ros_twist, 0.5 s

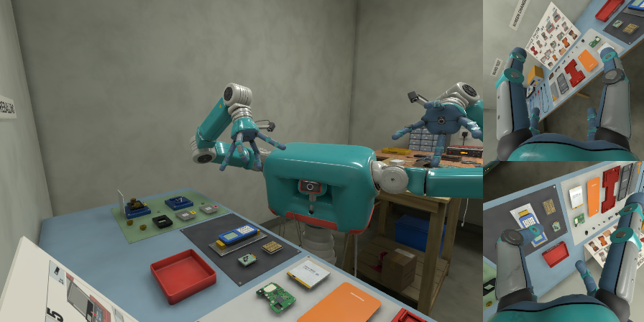R 491 -38 235, 29 42 -86, 92 11 36, 70, tips 0 -47 123, 96 0 109, 0 37 118, -96 0 109. L 334 353 309, 89 -23 -38, -29 -95 -9, 126, tips 0 73 123, 73 0 123, 0 -73 123, -73 0 123. Base. Camera 1025 319 370, -79 -58 -20, -59 81 -2

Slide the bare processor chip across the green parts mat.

right_twist: {linear: {x: 0.196, y: -0.035, z: -0.099}, angular: {x: -1.06, y: -0.30, z: 0.49}}
right_gripper: {position: 0.036}
right_thumb: {thumb_x: 0.000, thumb_y: 0.035, thumb_z: -0.024}
right_index: {index_x: 0.000, index_y: 0.000, index_z: 0.000}
right_middle: {middle_x: 0.000, middle_y: -0.022, middle_z: -0.003}
right_ring: {ring_x: 0.000, ring_y: 0.000, ring_z: 0.000}
left_twist: {linear: {x: 0.000, y: 0.000, z: 0.000}, angular: {x: 0.00, y: 0.00, z: 0.00}}
left_gripper: {position: 0.126}
left_thumb: {thumb_x: 0.000, thumb_y: 0.000, thumb_z: 0.000}
left_index: {index_x: 0.000, index_y: 0.000, index_z: 0.000}
left_middle: {middle_x: 0.000, middle_y: 0.000, middle_z: 0.000}
left_ring: {ring_x: 0.000, ring_y: 0.000, ring_z: 0.000}
cmd_vel: {linear: {x: 0.000, y: 0.000}, angular: {z: 0.000}}
